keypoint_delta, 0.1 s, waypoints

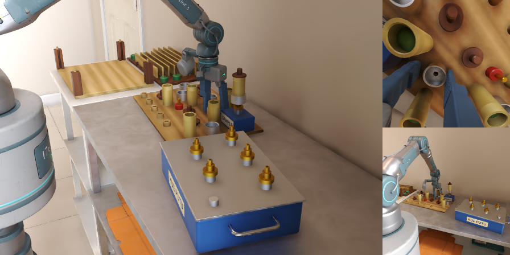R 50 543 1309, 1 100 1, -78 0 63, 55. Base. Camera 572, 0 43 90, 100 1 0

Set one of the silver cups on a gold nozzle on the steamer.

R500500500469500525531500475 B500500500
